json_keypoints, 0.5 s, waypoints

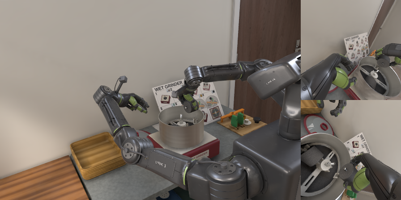R 537 -59 250, -1 -39 -92, 100 2 -1, 51, tips 14 12 124, 23 78 125, 6 79 125, -10 43 56, -22 41 51. L 618 138 263, -40 -62 -67, -84 54 1, 26, tips 15 -26 124, 24 -67 125, 6 -68 125, -10 -40 66, -21 -39 59. Base. Camera -290 590 748, 81 -43 -40, -50 -86 -8
{"right": {"points": [537.6, -12.2, 360.1, 501.5, -59.9, 250.2, 572.3, -58.8, 249.3], "thumb": [14.3, 12.4, 124.1], "index": [23.1, 77.9, 125.2], "middle": [5.7, 78.6, 125.4], "ring": [-10.1, 43.5, 55.6], "little": [-21.9, 41.4, 50.5]}, "left": {"points": [666.2, 213.0, 343.7, 598.4, 150.7, 263.2, 637.7, 125.8, 262.9], "thumb": [14.6, -26.1, 123.9], "index": [24.0, -67.5, 125.5], "middle": [6.3, -67.6, 125.1], "ring": [-9.8, -40.2, 65.9], "little": [-21.2, -38.9, 59.5]}, "base": [0.0, 0.0, 0.000]}

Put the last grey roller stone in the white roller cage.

{"right": {"points": [538.0, -9.4, 323.3, 509.5, -56.7, 213.0, 565.8, -55.7, 212.5], "thumb": [16.9, 56.6, 109.6], "index": [21.1, 53.7, 119.2], "middle": [5.4, 55.3, 118.1], "ring": [-10.3, 43.7, 55.3], "little": [-21.2, 40.6, 51.2]}, "left": {"points": [665.8, 212.7, 344.2, 598.1, 150.5, 263.6, 637.4, 125.6, 263.2], "index": [24.0, -67.7, 125.5], "middle": [6.3, -67.5, 125.1], "ring": [-9.8, -40.1, 65.9], "little": [-21.0, -39.5, 58.8]}}
